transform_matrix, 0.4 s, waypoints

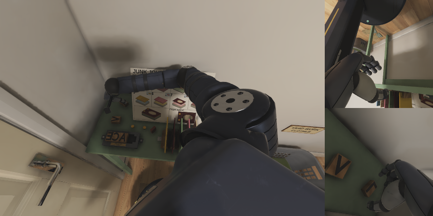R 599 -241 82, 3 -42 -91, 90 41 -17, 45, tips 16 5 124, 15 88 125, 6 43 74, -10 40 66, -22 39 59. L 143 88 -29, 41 -91 5, 44 25 86, 50, tips 15 -14 124, 21 -79 125, 4 -79 125, -12 -80 122, -27 -82 109. Base. Head -49 54. Camera 98 -55 663, 39 -44 -81, -75 -66 0
right matrix: -0.445 0.895 0.025 0.599 0.806 0.413 -0.424 -0.241 -0.390 -0.168 -0.905 0.082; gripper: 0.045; thumb: 0.016 0.005 0.124; index: 0.015 0.088 0.125; middle: 0.006 0.043 0.074; ring: -0.010 0.040 0.066; little: -0.022 0.039 0.059
left matrix: 0.799 0.436 0.414 0.143 0.336 0.248 -0.909 0.088 -0.499 0.865 0.051 -0.029; gripper: 0.050; thumb: 0.015 -0.014 0.124; index: 0.021 -0.079 0.125; middle: 0.004 -0.079 0.125; ring: -0.012 -0.080 0.122; little: -0.027 -0.082 0.109
base: 0.000 0.000 0.000
head: -0.854 0.944

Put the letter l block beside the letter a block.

right matrix: -0.174 0.983 0.050 0.617 0.893 0.179 -0.413 -0.265 -0.415 -0.027 -0.909 0.062; ring: -0.010 0.040 0.065; little: -0.021 0.038 0.059
left matrix: 0.799 0.436 0.414 0.143 0.336 0.248 -0.909 0.088 -0.499 0.865 0.052 -0.029; thumb: 0.015 -0.014 0.125; index: 0.021 -0.079 0.126; middle: 0.004 -0.078 0.125
head: -0.853 0.944
